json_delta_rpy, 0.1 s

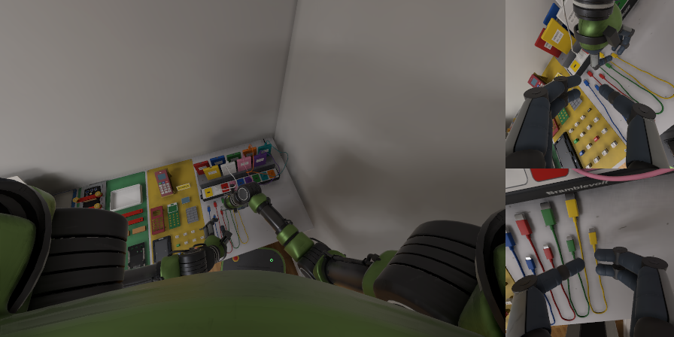R 359 105 38, 9 2 -100, 29 -96 0, 13, tips 0 -15 129, 12 15 130, -12 15 130. L 241 154 172, 77 13 -63, -37 -71 -60, 26, tips 0 22 145, 12 -21 147, -12 -21 147. Base. Head 3 62. Camera 98 7 953, 47 2 -88, 5 -100 0

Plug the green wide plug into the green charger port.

{"right": {"position": {"x": 2.5, "y": 11.2, "z": -3.1}}, "left": {"position": {"x": -0.4, "y": -0.2, "z": 0.1}, "grip": 0.21}}
